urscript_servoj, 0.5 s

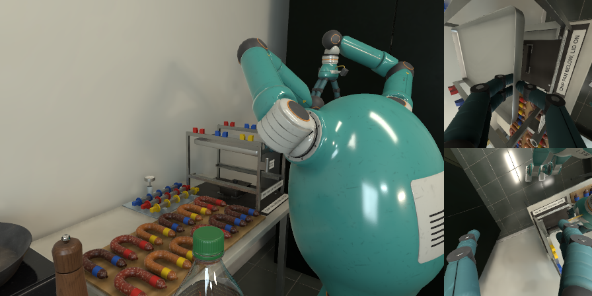R joints 123 91 -66 115 127 -111 -30, 330 -279 403, 0 0 -100, 0 100 0, 126, tips 0 -75 146, 12 74 147, -12 74 147. L joints 142 18 -100 111 -92 83 -39, 395 -56 225, 61 24 -75, -69 -29 -66, 0, tips 0 5 143, 12 -10 147, -12 -10 147. Torso joints 461. Base. Camera -476 757 504, 81 -54 -23, -55 -83 1
servoj([2.1430, 1.5942, -1.1552, 2.0110, 2.2182, -1.9318, -0.5274]) # right
rq_move(0) # right
set_thumb([0.000, -0.075, 0.146]) # right
set_index([0.012, 0.074, 0.147]) # right
set_middle([-0.012, 0.074, 0.147]) # right
servoj([2.4789, 0.3117, -1.7517, 1.9311, -1.5978, 1.4478, -0.6848]) # left
rq_move(255) # left
set_thumb([0.000, 0.005, 0.143]) # left
set_index([0.012, -0.010, 0.147]) # left
set_middle([-0.012, -0.010, 0.147]) # left
set_torso([0.461])
set_base([0.000, 0.000, 0.0000])

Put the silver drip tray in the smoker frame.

servoj([2.1452, 1.5948, -1.1539, 2.0118, 2.2200, -1.9332, -0.5255]) # right
servoj([2.3372, 0.1439, -1.8944, 1.8949, -1.7678, 1.3844, -0.5103]) # left
set_thumb([0.000, -0.015, 0.133]) # left
set_index([0.012, 0.021, 0.126]) # left
set_middle([-0.012, 0.022, 0.126]) # left
set_base([0.000, 0.000, 0.0001])
